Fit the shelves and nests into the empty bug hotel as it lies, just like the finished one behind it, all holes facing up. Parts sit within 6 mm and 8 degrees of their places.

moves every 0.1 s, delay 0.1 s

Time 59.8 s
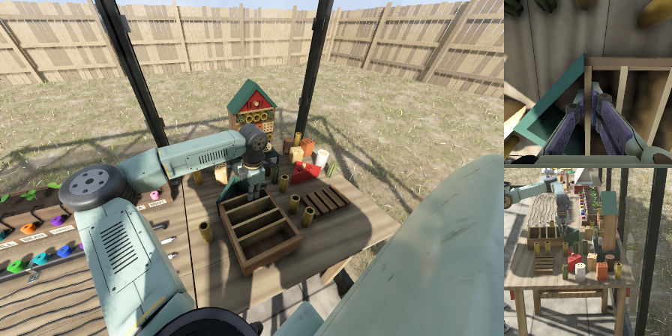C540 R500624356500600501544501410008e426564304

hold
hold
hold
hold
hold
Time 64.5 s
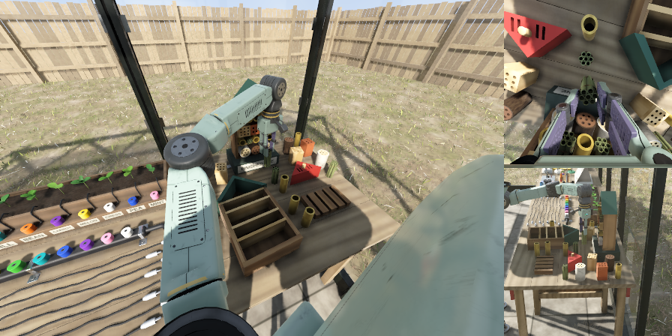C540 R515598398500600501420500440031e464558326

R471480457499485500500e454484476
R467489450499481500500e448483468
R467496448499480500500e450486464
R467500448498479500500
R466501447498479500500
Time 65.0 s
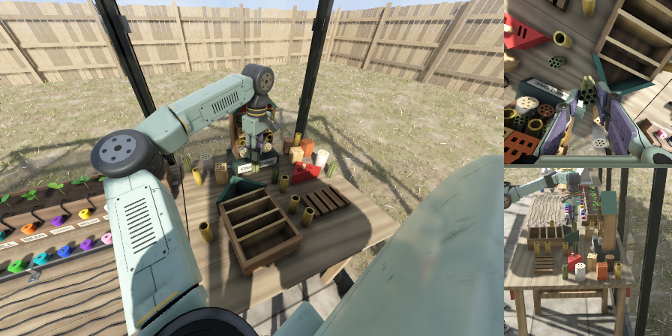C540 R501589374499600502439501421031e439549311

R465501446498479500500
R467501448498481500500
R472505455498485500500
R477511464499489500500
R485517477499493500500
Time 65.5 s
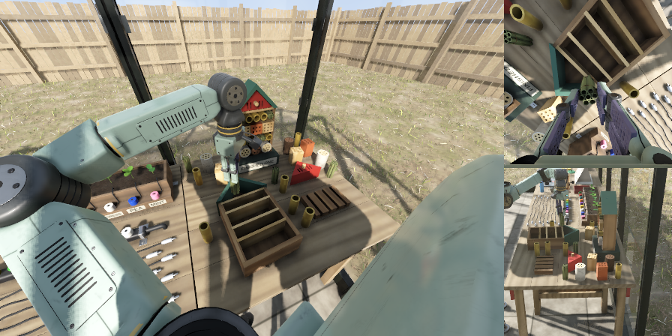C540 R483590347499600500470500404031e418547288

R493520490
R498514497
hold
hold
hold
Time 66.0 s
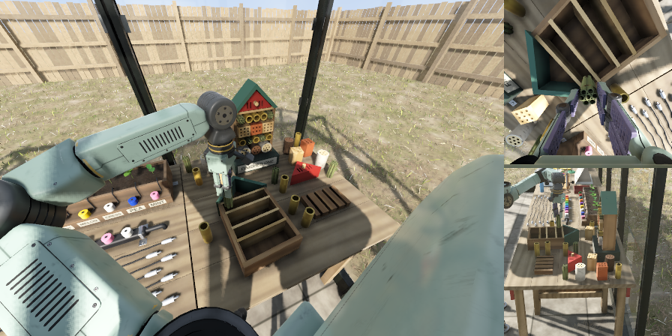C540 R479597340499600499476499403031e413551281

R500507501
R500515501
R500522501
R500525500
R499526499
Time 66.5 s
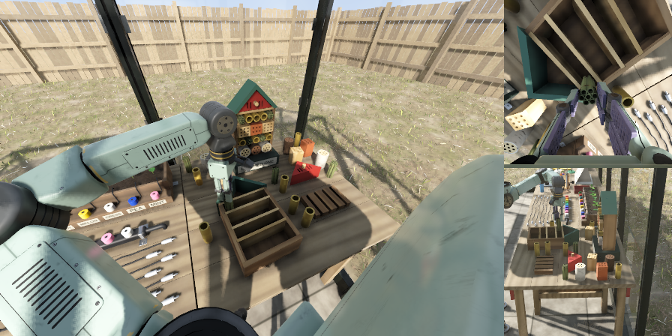C540 R479604341499600499476499403031e413553282

R498524499
R498521499
R499516500
R500508500
hold
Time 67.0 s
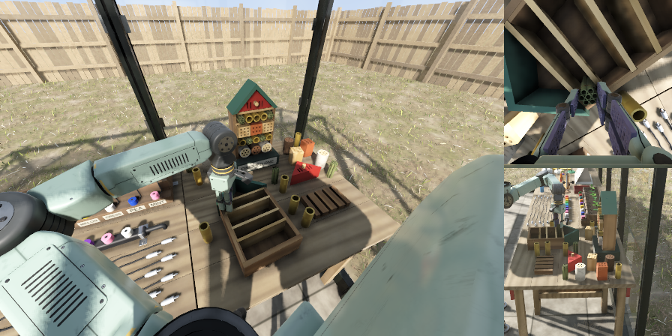C540 R478615340499600499476499403031e411559282

R500501500
hold
R500501500500500500510
R500501500500500500508
hold
hold
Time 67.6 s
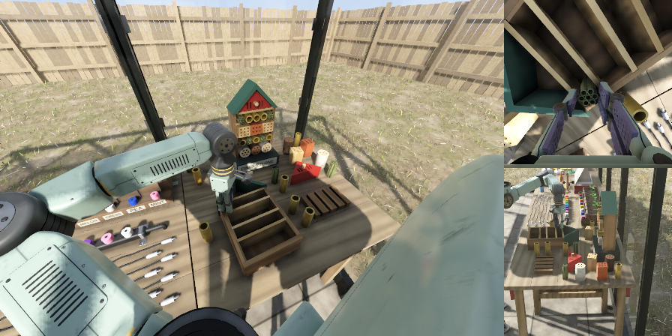C540 R478616340499600499476499403039e411559282

R500498500
R499488502
R496478505500499500500
R488476514500494500500
R478479524500487500509
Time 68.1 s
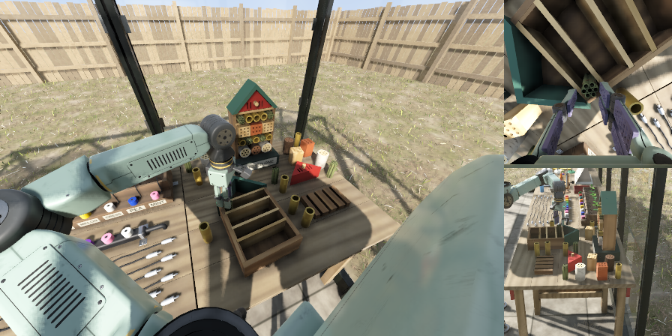C540 R477609342499600499478499403039e411557282

R470487535500481500500
R466496540501478500500
R463500542501475500500
R462501543501473500500
R463501543501473501500
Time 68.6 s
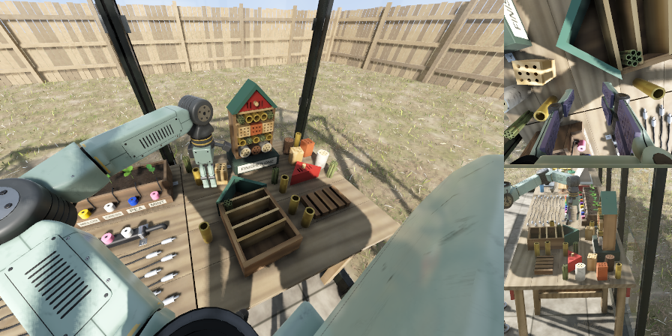C540 R460605361500600499517499401048e414554284

R463500544501474501500
R465500541502477501500
R467502538502480501500
R476508527501487500500
R486513516501494500500
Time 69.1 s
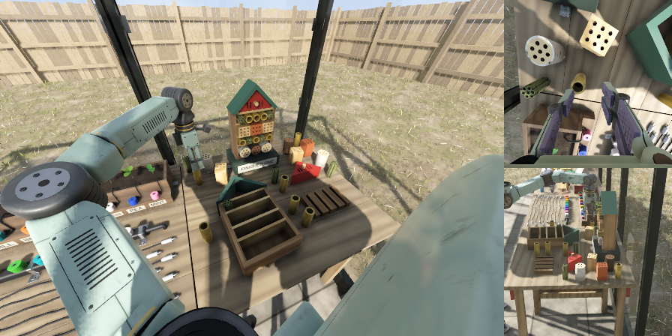C540 R441605383500600499557499418048e420555295

R494510507501498501500
hold
hold
hold
R501509500
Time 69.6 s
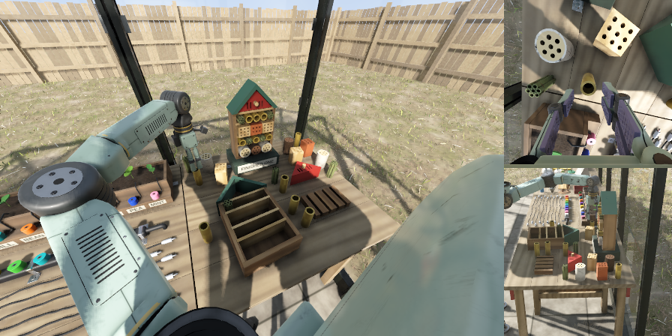C540 R438608386500600500559500420048e421557298

R501518500
R500522500
R500518500501500500480
R501511500
R500505500500500500500
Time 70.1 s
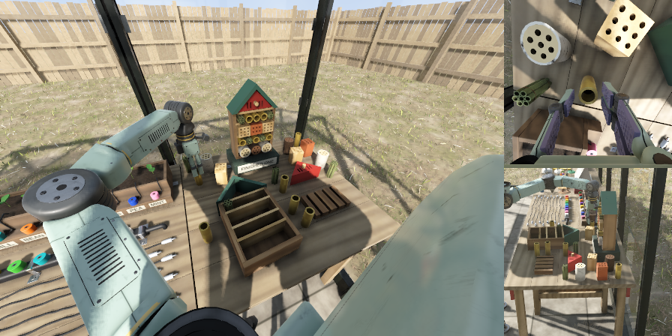C540 R438617386500600501559500419044e420561297

hold
R500500500
hold
hold
R500488500500500500495
R500474500
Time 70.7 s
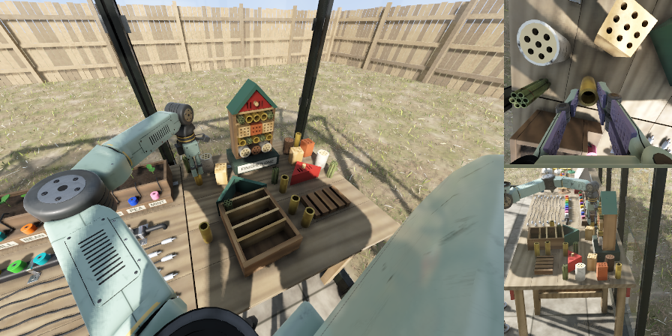C540 R438618386500600500559500420031e420562297

R502463499
R504460497
R508460494
R514463491500499500500
R524467484500497500500
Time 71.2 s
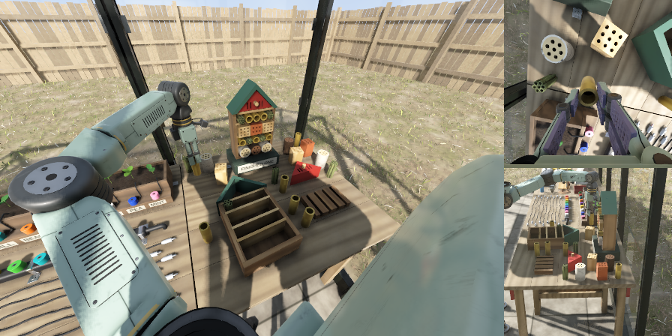C540 R440599384500600501559501420030e422553297

R534474477499494500500
R541484471499491500500
R547492467500490499500
R549498466500489499500
R549500466499488499500e500492494
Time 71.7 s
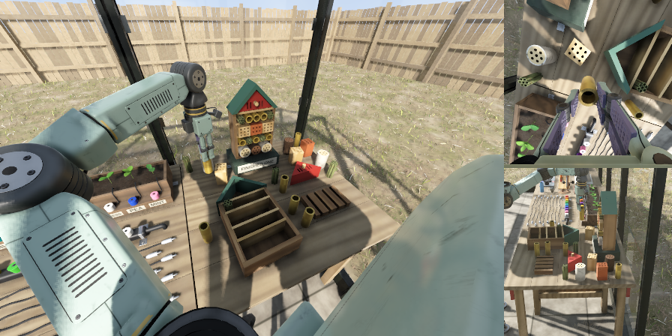C540 R460587371499600501569501427030e422543290

R550501466499487499500e500502501
R551501465499486499500e502501504
R549501467499487499500e504504509
R550501466499487499500e507503512
R550501466500488499500e510502514
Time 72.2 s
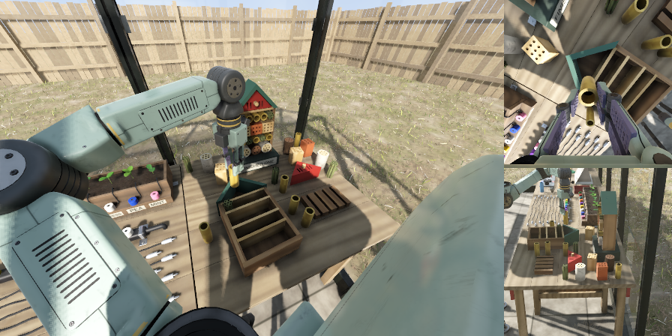C540 R484587355499600501583501444030e423542291

R551500466500488499500e514502518
R550501466499489499500e517499519
R545503469499491499500e519504523
R535509476500494499500e516507520
R524516484500496499500e510506513
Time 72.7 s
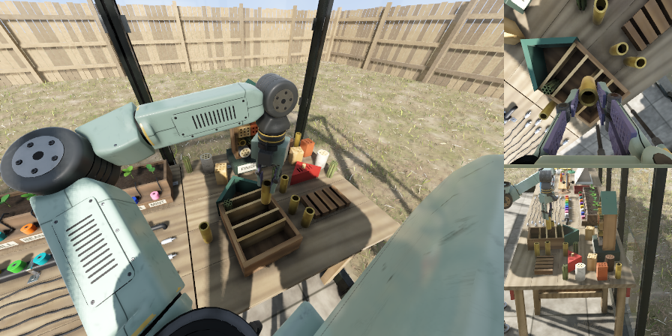C540 R513588335500600501593501464030e431542300

R512521492
R505521498
R501514500499500500500
hold
hold
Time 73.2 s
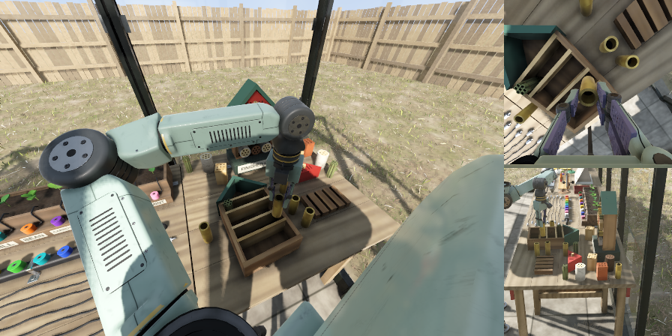C540 R520597331500600500595500468030e434545304

R500499500
R500501500
R500507500
R500514500
R501521500
R501525500
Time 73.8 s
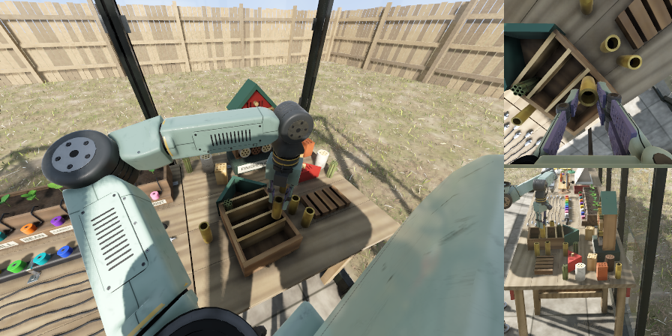C540 R520600331500600500595500468030e433546305

R501526500
R502523501
R501520501
R500516500
R500509500
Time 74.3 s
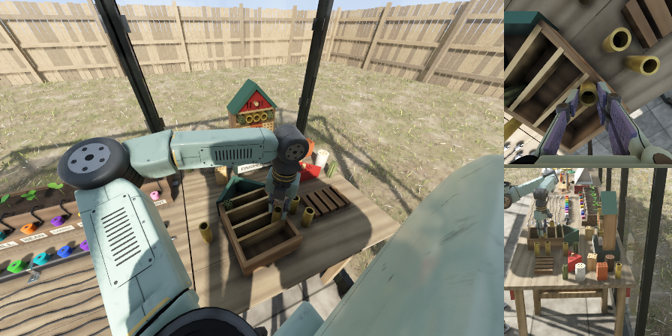C540 R520613331500600500595500468030e433551307

hold
hold
R500500500500500500510
R500500500500500499508
hold
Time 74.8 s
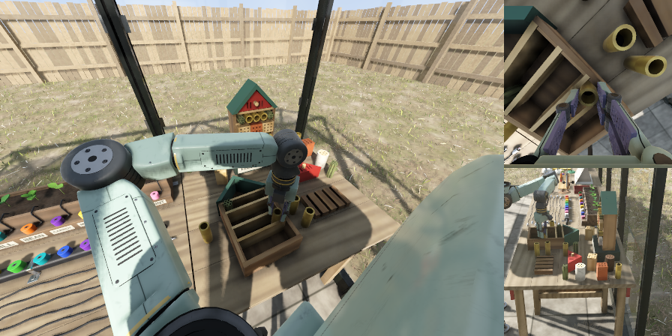C540 R520615331500600500595500468031e433552307

R500500500
R500493500
R499480501
R490474507501498501500
R476479519501496501500e487497487
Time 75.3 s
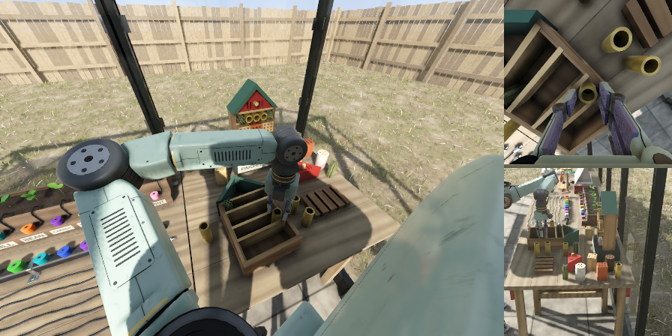C540 R520611331501600500595500468038e433550306

R463487529501494500509e482504484
R455495535501492500500e480506482
R450499538502490501500e481506482
R450500538502490501500
R450500539502489501500
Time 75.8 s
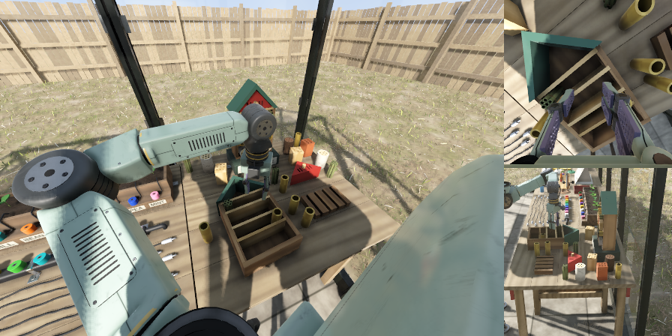C540 R500605346500600502598501480047e424552298

R450500539503489501500
R450500539503488501500
R450500538503488501500
R450501539503488501500
R450501539503488501500
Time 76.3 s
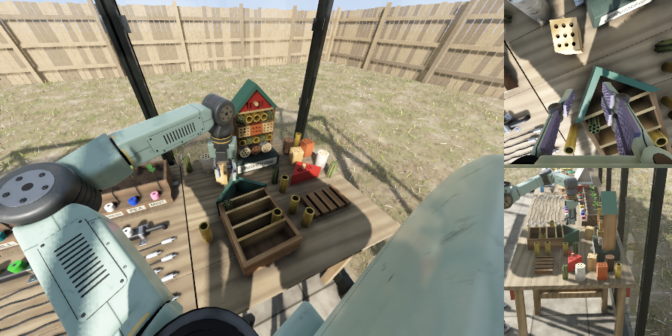C540 R473605367498600506600502501047e419554292

R451500539503488501500
R450500540504488501500
R451500539504489500500
R450500540504489500500
R451500540503490500500
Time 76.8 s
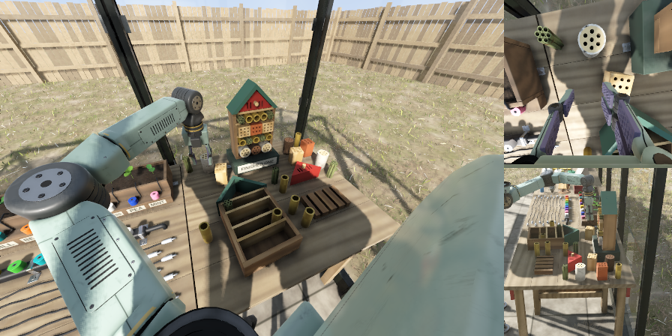C540 R445605388496599510597501523047e421556296

R454500538503492501500
R460504532503494501500
R472510523502496501500
R486511513501498501500
R496506506
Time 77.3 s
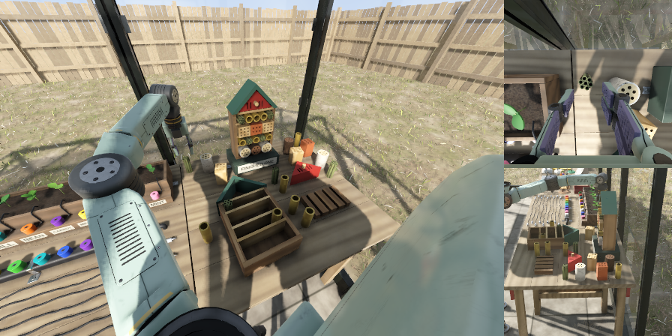C540 R422607405496599512593499537047e431560308

hold
R501499501501500501500
hold
hold
hold
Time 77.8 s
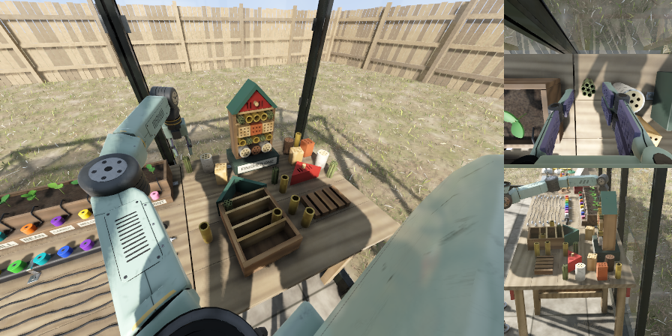C540 R421608406495599513593500537047e432561309

R501510501
R501520501
R500523501
R499518501500500500480
R500511500
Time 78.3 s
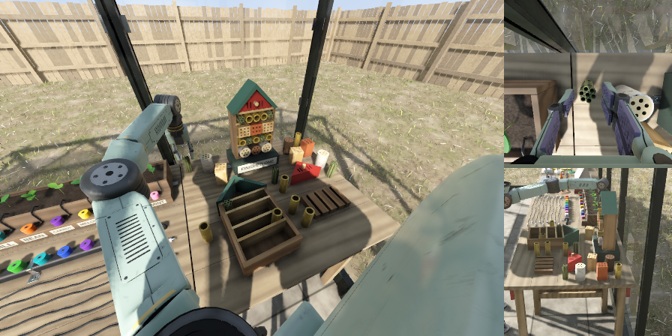C540 R421616407495599513593500537047e431564309

R500505500
hold
R500500500
hold
hold
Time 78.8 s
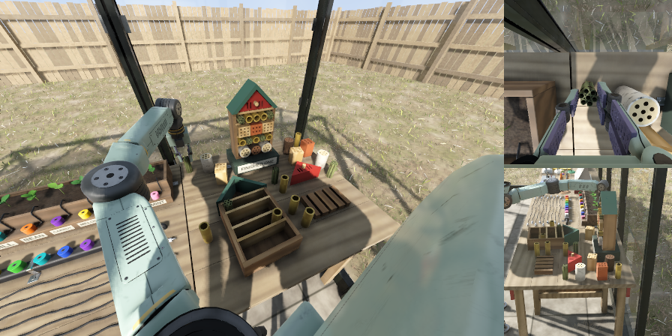C540 R421618407495599513593500537031e430566309

R500500500500500500495
hold
hold
R500487500
R500474500
R502464498
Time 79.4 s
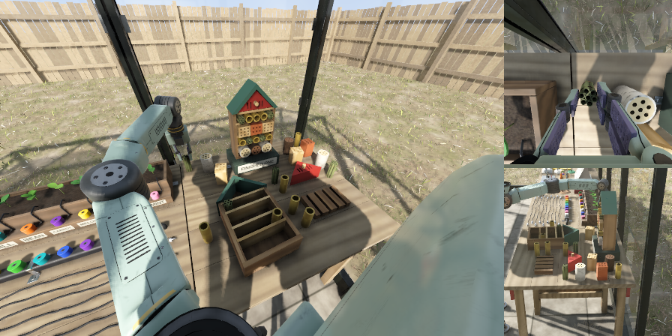C540 R421614407495599513593500537031e430565309

R503461497
R508460494500501500500
R514462489499503500500
R522467480499508500500
R530474472498514500500
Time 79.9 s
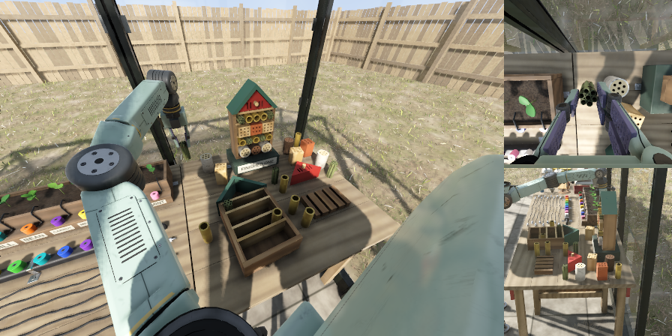C540 R425595404495599513594500535031e432555308

R537484466497519500500
R544493462497523500500e480497476
R545498460497525499500
R546500458497527499500
R546501459497529499500
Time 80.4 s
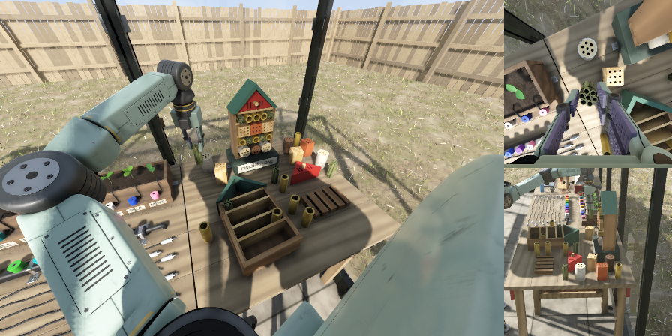C540 R448587384499599511600502495031e422549295

R547501459497530499500
R546501460498531498500
R545501460498531498500
R547501459498531498500
R546501460499530498500
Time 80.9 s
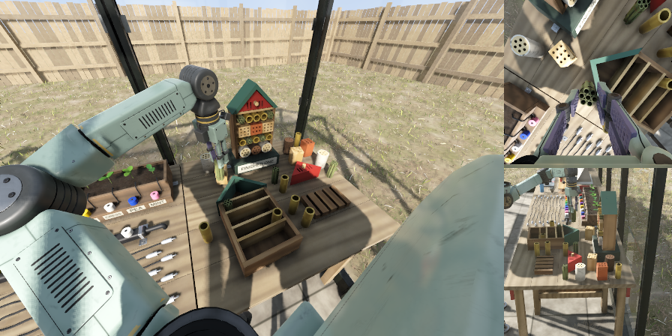C540 R473587362505600508581501442031e417550288

R546501459500530498500e499510505
R546500459500528498500
R546500460500526497500
R547501460500525497500
R544501461500522498500
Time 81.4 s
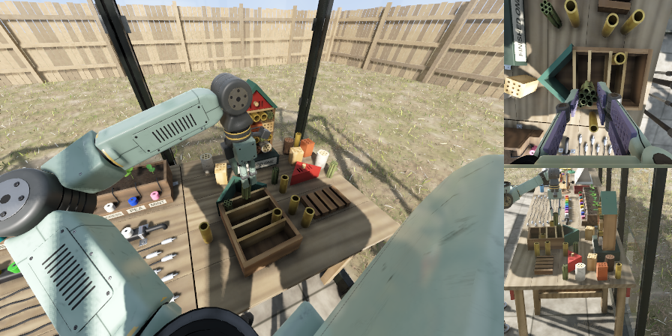C540 R497588340511599505542500409031e417554290

R539502467500518498500
R527509477500512498500
R515515487499506498500
R506511495
R502504499
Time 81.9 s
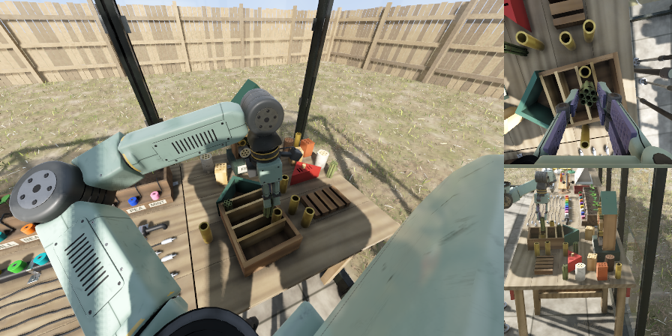C540 R512592327514599502520500402031e422555297

hold
hold
R500507500
R500515500
R500519501
R500520501
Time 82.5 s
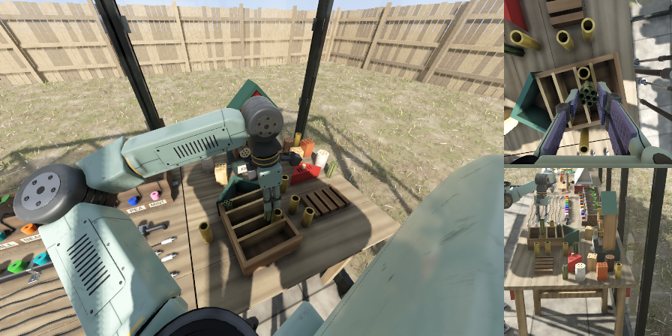C540 R512595327514599502520499402031e421557297

R500523500
R501526500
R501527501
R501526501e500515503
R501521501
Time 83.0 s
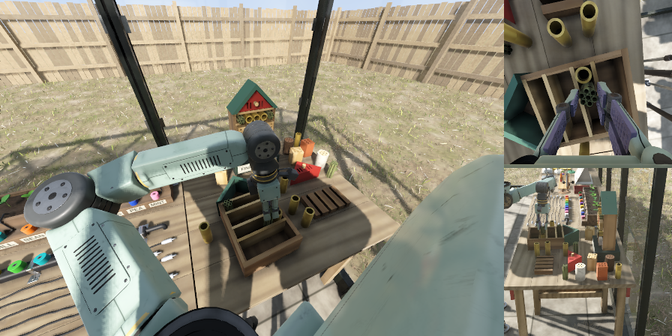C540 R513607327514599502520499402031e420563297

R501516500
R500508500
hold
R500501500
hold
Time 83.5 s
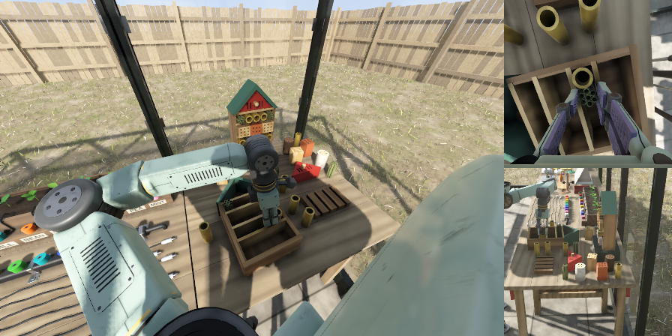C540 R513615327514599502520499402031e419567298

R500501500501500501510
R500501500500500501508
R500501500500500500500
hold
R499497501
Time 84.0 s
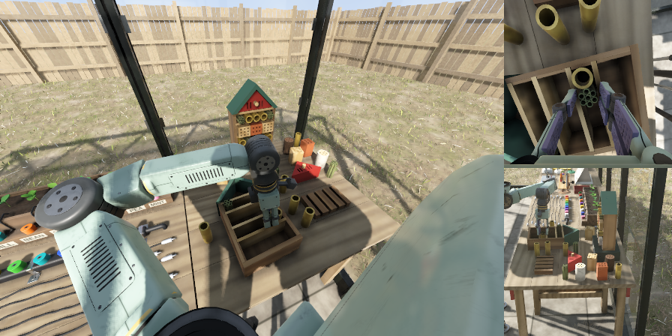C540 R513616327514599502520500402039e419567298

R498487502
R495477506500501500500
R486476517501506501500
R476480530502511503531
R468489540503514503500
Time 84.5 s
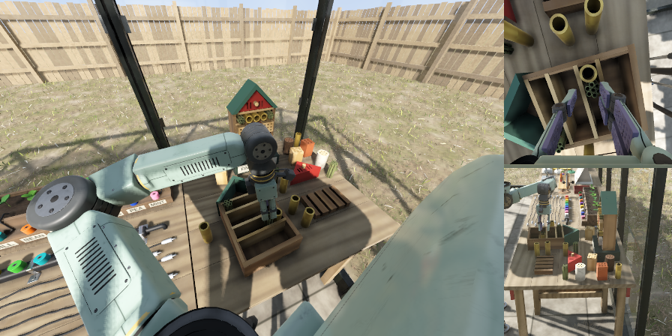C540 R510608331513599503516501401039e419564297

R463496545503517504500
R460500547504519505500
R461501548504521505500
R461501547504522506500e502494501
R461500547504522506500e504488502
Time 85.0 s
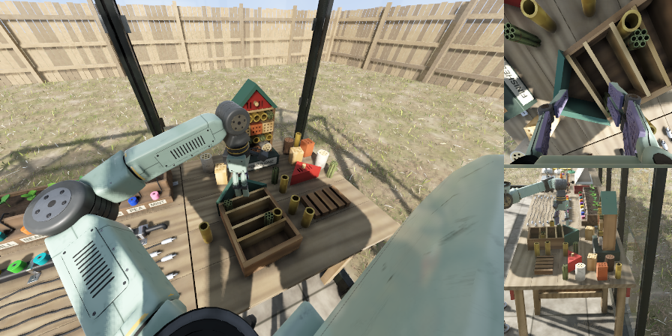C540 R490605355508600505483506402070e418567296

R461499547504523506500e506491505
R462500548504523506500e508497509
R461501548503523507500e511500513
R462501547503522507500
R462500548503521507500
